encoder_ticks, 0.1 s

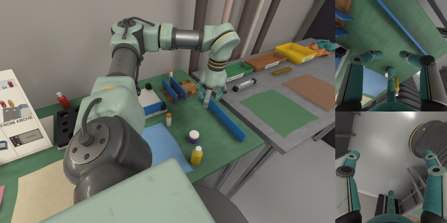R joints 107 7 70 109 24 125 -76, 265 -536 250, 0 0 -100, 0 100 0, 142, tips 0 -82 147, 71 41 147, -71 41 147. L joints 109 70 -107 107 -119 108 -21, 431 414 113, 0 0 -100, 93 -37 0, 44, tips 0 30 147, 26 -15 146, -26 -15 146. Torso joints 338. Base. Head 62 45. Camera 64 73 525, 33 62 -71, 88 -47 0
3265,2133,2844,3293,2323,3470,1186,142,0,-82,147,71,41,147,-71,41,147,3290,2849,830,3267,699,3281,1813,44,0,30,147,26,-15,146,-26,-15,146,338,0,0,2048,2753,2559

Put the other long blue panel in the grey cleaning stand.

3262,2134,2846,3295,2326,3469,1185,142,0,-82,147,71,41,147,-71,41,147,3246,2791,861,3203,704,3270,1928,44,0,30,147,26,-15,146,-25,-15,146,340,0,0,2048,2752,2559
